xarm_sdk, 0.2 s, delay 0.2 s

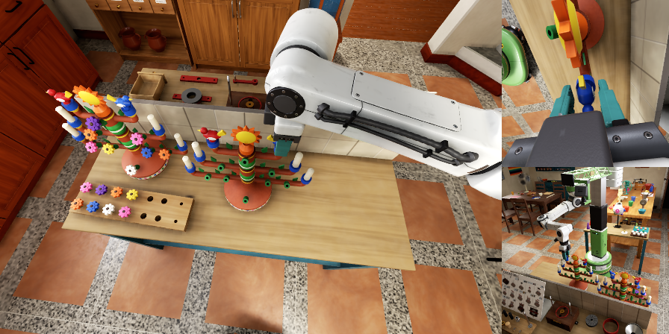R 777 242 317, 1 1 -100, 97 23 1, 38. Base. Head 20 63. Camera 502 217 720, 43 16 -89, 35 -94 0
arm.set_servo_cartesian([777.3, 242.4, 317.0, 179.5, -0.3, 103.1])
arm.set_gripper_position(346)
base.move(0.0, 0.0, 0.0)
head.move(20.2, 63.0)

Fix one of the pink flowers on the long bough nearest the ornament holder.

arm.set_servo_cartesian([776.7, 243.4, 356.0, 179.9, -0.2, 102.9])
